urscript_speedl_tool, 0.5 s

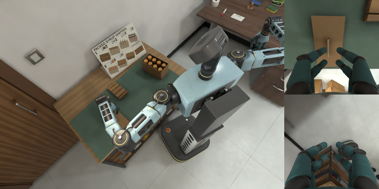R 739 979 867, 0 100 0, 16 0 -99, 20, tips 19 -18 131, 19 18 131, -19 18 131, -19 -18 131. L -332 1031 405, 1 100 1, 70 -1 72, 23, tips 19 20 131, 19 -19 131, -19 -19 131, -19 19 131. Base. Camera 1148, -11 88 47, 99 12 0

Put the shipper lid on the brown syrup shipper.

speedl(in_tool([0.000, 0.000, 0.000, 0.00, 0.00, 0.00]), a=5) # right
rq_move(209) # right
set_thumb([0.000, 0.000, 0.000]) # right
set_index([0.000, 0.000, 0.000]) # right
set_middle([0.000, 0.000, 0.000]) # right
set_ring([0.000, 0.000, 0.000]) # right
speedl(in_tool([0.001, -0.010, 0.019, 0.00, 0.00, 0.00]), a=5) # left
rq_move(203) # left
set_thumb([0.000, 0.000, 0.000]) # left
set_index([0.000, 0.000, 0.000]) # left
set_middle([0.000, 0.000, 0.000]) # left
set_ring([0.000, 0.000, 0.000]) # left
set_base([0.000, 0.000, 0.000])
